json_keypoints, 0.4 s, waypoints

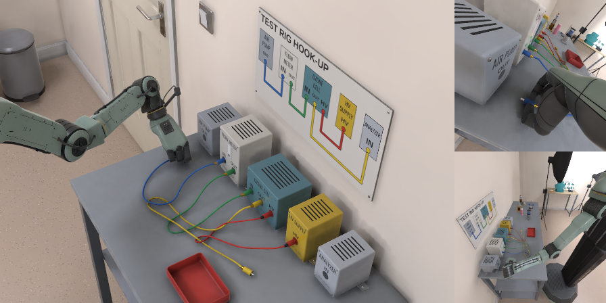R 687 74 -1, 16 -2 -99, -12 -99 0, 1, tips 24 40 128, 25 67 130, 8 54 75, -14 52 67. Base. Camera -99 -1202 1366, 45 59 -67, 80 -60 1
{"arm": {"points": [668.0, 76.0, 117.8, 688.0, 84.7, -0.7, 685.3, 63.4, -0.7], "thumb": [23.6, 40.2, 127.9], "index": [24.7, 67.5, 130.5], "middle": [8.3, 54.1, 74.7], "ring": [-13.6, 51.9, 66.8]}, "base": [0.0, 0.0, 0.000]}

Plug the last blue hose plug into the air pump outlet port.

{"arm": {"points": [667.6, 75.7, 142.7, 687.9, 84.0, 24.3, 685.4, 64.1, 24.2], "thumb": [25.5, 49.8, 123.7], "index": [26.4, 58.3, 125.5], "middle": [8.3, 54.1, 74.6], "ring": [-13.6, 51.5, 66.8]}, "base": [0.2, 0.0, 0.000]}
